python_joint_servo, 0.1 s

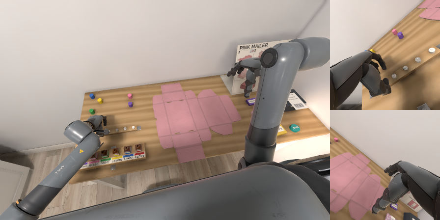R joints 6 15 24 138 25 -111 -3, 436 -382 321, 0 0 -100, 100 0 0, 96, tips 17 -13 122, 29 106 123, 6 107 125, -18 107 121. L joints -1 43 -36 109 7 -54 48, 503 234 48, 0 1 -100, -100 3 0, 14, tips 17 -25 108, 26 -67 109, 6 -44 75, -13 -40 66. Torso joints 770. Base. Camera 119 -15 712, 54 -12 -83, -21 -98 0
right.servo_j([0.110, 0.269, 0.411, 2.410, 0.441, -1.939, -0.044])
right.gripper.move(0.096)
right.move_thumb(0.017, -0.013, 0.122)
right.move_index(0.029, 0.106, 0.123)
right.move_middle(0.006, 0.107, 0.125)
right.move_ring(-0.018, 0.107, 0.121)
left.servo_j([-0.010, 0.756, -0.621, 1.901, 0.121, -0.938, 0.830])
left.gripper.move(0.014)
left.move_thumb(0.017, -0.025, 0.108)
left.move_index(0.026, -0.067, 0.109)
left.move_middle(0.006, -0.044, 0.075)
left.move_ring(-0.013, -0.040, 0.066)
torso.move(0.770)
base.move(0.000, 0.000, 0.000)

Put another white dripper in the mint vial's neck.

left.servo_j([-0.009, 0.737, -0.630, 1.879, 0.101, -0.928, 0.835])
left.move_ring(-0.013, -0.041, 0.066)
